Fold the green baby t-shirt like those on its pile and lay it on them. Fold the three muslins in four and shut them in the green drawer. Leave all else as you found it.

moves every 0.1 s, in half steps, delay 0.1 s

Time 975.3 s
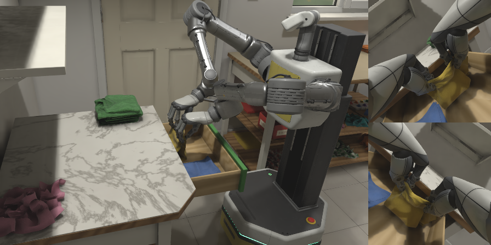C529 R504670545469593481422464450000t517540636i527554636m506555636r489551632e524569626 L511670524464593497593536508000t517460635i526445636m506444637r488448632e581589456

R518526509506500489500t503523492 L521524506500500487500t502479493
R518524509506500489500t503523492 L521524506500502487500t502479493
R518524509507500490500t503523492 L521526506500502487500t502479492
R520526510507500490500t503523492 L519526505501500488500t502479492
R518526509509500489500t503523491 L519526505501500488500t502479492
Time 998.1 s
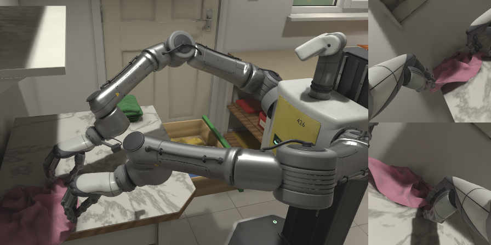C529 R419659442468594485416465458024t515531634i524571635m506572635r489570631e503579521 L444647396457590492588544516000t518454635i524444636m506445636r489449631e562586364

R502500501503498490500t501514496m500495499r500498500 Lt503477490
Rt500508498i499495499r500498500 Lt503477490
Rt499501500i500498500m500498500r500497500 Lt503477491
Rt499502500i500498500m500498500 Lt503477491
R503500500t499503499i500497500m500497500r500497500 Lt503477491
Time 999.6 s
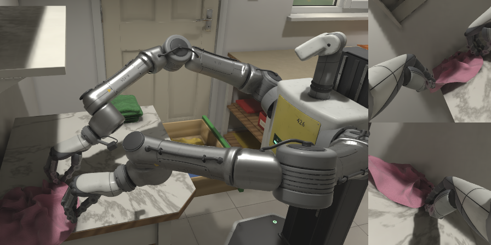C529 R419660441475596487414471457000t518546631i524561634m507563635r489559631e501583523 L444647396457590492588544516000t518454635i524444636m506445636r489449631e562586364

Rt500510496m500495498 Lt503477491
Rt500510496 Lt503477490
Rt500510496 Lt503477490
Rt500510496 Lt503477491
Rt500510496 Lt503477491
Rt500510496 Lt503477491
Rt500510496 Lt503477491
Rt500510496 Lt503477491
Rt500510496 Lt503477491
R503496502t500510496 Lt503477490
R503490502500500503500t500510496 Lt503477490
R506486502t500510496 Lt503477491
R507484500499500502500t500510496r500499500e505492494 L504494501t503477491
R508480503498500503500t500510496e505490496 Lt503477491
R509478504t500510496e503492500 L504492498t503477491
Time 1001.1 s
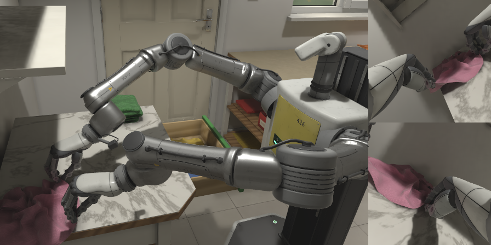C529 R419658442474596487415470457000t518546631i524561634m507563635r489559631e502581523 L445647396457590492588544516000t518454635i524444636m506445636r489449631e562586363

R510476507500502503500t500510496e502494507 L504492498t503477491
R510474507499504504500t500510496e502492507 L504490498t503477491
R515474507498506506500t500510496e505488506 L507490498500498500500t503477490
R516472509498506506500t500510496e509480502 L508488496t503477490
R520470510499506504500t500510496 L511486496t503477491
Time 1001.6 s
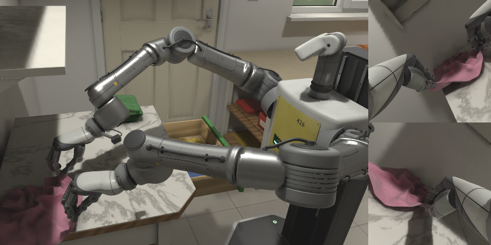C529 R421652443469594486415466460000t518547631i524561634m507563635r489558631e505574524 L445645395457590492588544517000t518454635i524444636m506445636r489449631e563585363

R521470511498506503500t500510496e508480509 L511484496500498500500t503477491
R525468514496506505500t500510496e504488521 L514482495t503477491
R525468517498506506500t500510496e507484523 L514480495t503477491
R528466516499504504500t500510496 L518480493500498500500t503477491
R527466513499504504500t500510496 L516480492t503477491
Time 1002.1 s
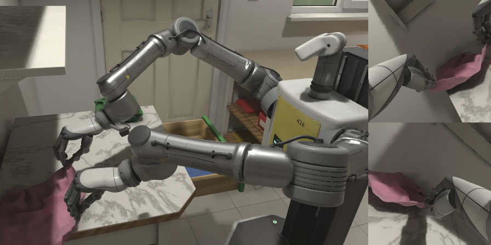C529 R426645446465592485415462465000t518547631i524561634m507563635r489558631e507568528 L448642394457590491588544518000t518454635i524444636m506445636r489449631e566583362

R525472514499504504500t500510496 L515482494t503477491
R517478511t500510496 L511486496t503477490
R511486509500502500500t500510496 L507492498t503477490
R508492503500502500500t500510496 L504496501t503477491
Rt500510496 L502496501499498502500t503477491
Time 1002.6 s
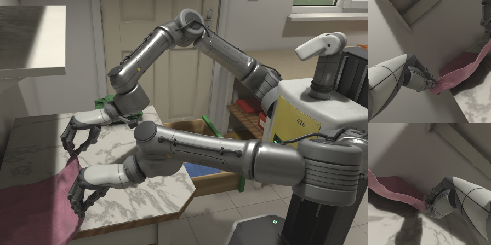C529 R430638449462591486415459467000t518547631i524561634m507563635r489558631e510563532 L451638392457590491588544519000t518454635i524444636m506445636r489449631e569581360

Rt500510496 L502496501t503477491
Rt500510496 L503498502500500500500t503477491
Rt500510496 Lt503477491
Rt500510496 L502498501t503477491
Rt500510496 Lt503477491
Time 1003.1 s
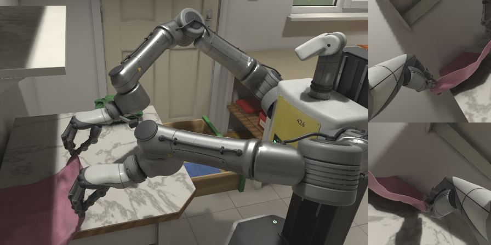C529 R431638449462591486415459468000t518547631i524561634m507563635r489558631e511562532 L451638392457590491588544519000t518454635i524444636m506445636r489449631e569581360

Rt500510496 Lt503477490
Rt500510496 Lt503477490
Rt500510496 Lt503477491
Rt500510496 Lt503477491
Rt500510496 Lt503477491 B498496500
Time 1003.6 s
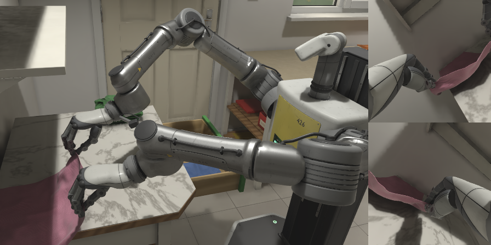C529 R431638449462591486415459468000t518547631i524561634m507563635r489558631e511562532 L451638392457590491588544519000t518454635i524444636m506445636r489449631e569581360

Rt500510496 Lt503477491 B494488500
Rt500510496 Lt503477491 B489476500
Rt500510496 Lt503477491 B484464499
Rt500510496 Lt503477491 B479455499
Rt500510496 Lt503477490 B475448499
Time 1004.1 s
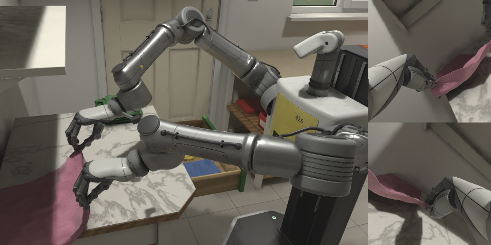C529 R432638458462591486415459468000t518547631i524561634m507563635r489558631e512562542 L452638401457590491588544519000t518454635i524444636m506445636r489449631e570580370

Rt500510496 Lt503477490 B473443499
Rt500510496 Lt503477491 B471439499
Rt500510496 Lt503477491 B471439499
Rt500510496m499494498 Lt503477491 B472441499
Rt500510496 Lt503477491 B475445499
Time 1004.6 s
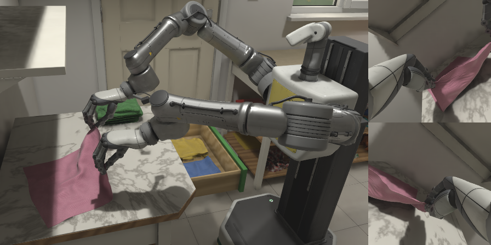C529 R436638491462591486414459468000t518547631i524561634m507563635r489558631e516562574 L455638435457590491588544519000t518454635i524444636m506445636r489449631e573581402

Rt500510496 Lt503477491 B477452499
Rt500511496 Lt503477491 B481461499
Rt500511496 Lt503477490 B486471499
Rt500511496 Lt503477490 B492482500
Rt500511496i499491497 Lt503477491
